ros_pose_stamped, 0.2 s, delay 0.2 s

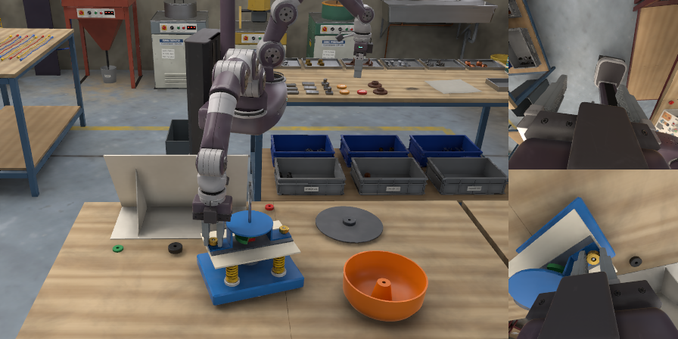R 99 -719 142, 0 1 -100, -99 -15 0, 25. L 399 300 333, 0 0 -100, 0 -100 0, 94. Base. Camera 443 -1801 914, -19 87 -45, 97 22 2
right_pose: {position: {x: 0.0990, y: -0.7190, z: 0.1425}, orientation: {x: -0.757, y: 0.653, z: 0.002, w: 0.003}}
right_gripper: {position: 0.0249}
left_pose: {position: {x: 0.3993, y: 0.3003, z: 0.3330}, orientation: {x: -1.000, y: 0.000, z: 0.001, w: 0.001}}
left_gripper: {position: 0.0940}
base: {forward: 0.0000, left: 0.0000, turn_left: 0.000}

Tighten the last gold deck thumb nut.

right_pose: {position: {x: 0.0991, y: -0.7188, z: 0.1423}, orientation: {x: -0.471, y: 0.882, z: 0.001, w: 0.001}}
right_gripper: {position: 0.0399}
left_pose: {position: {x: 0.3993, y: 0.3005, z: 0.3330}, orientation: {x: -1.000, y: 0.000, z: 0.000, w: 0.001}}
